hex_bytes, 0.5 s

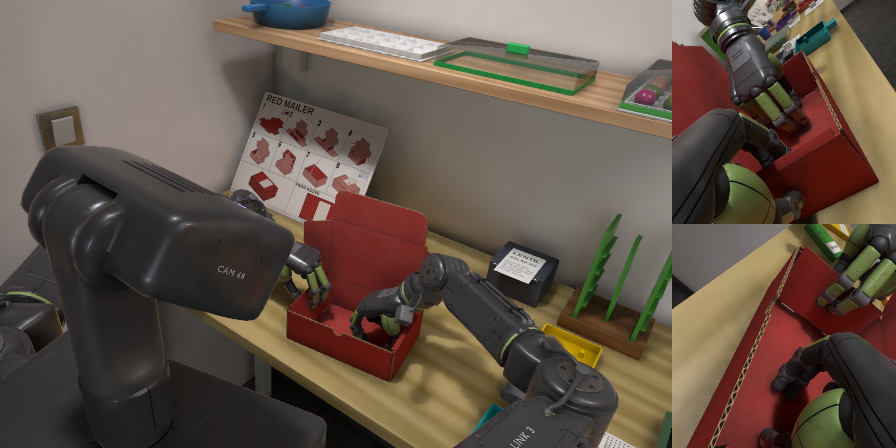R 111 697 764, 1 100 0, -84 1 54, 33, tips 15 22 125, 23 70 126, 7 70 125, -10 40 66, -22 39 60. L -18 667 845, 28 95 -13, -86 31 40, 12, tips 15 -34 123, 24 -60 126, 7 -62 124, -10 -43 56, -22 -42 51. Base. Camera 715, 3 50 87, 100 -6 0

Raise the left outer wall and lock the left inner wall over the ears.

80A7FE7F9800800800ACD80D81480080080080080080080080080080080080080081281D86D8067FF818FF27FF7D87EF8027D080C7F97DE813800800800800800800800800800
